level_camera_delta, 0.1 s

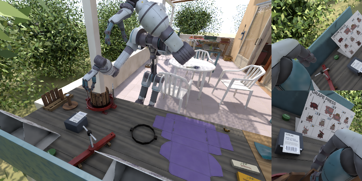R -366 523 922, -4 100 -4, -75 -6 -66, 3, tips 22 47 153, 30 71 154, 6 70 154. L -110 109 804, 0 100 0, 67 0 75, 119, tips 21 14 152, 30 -130 154, 6 -130 154. Base. Camera 743, 2 49 87, 100 -4 0

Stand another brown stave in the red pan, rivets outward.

R500515500500500500498t502516494i500490496m500494497 L500500500 B500500500
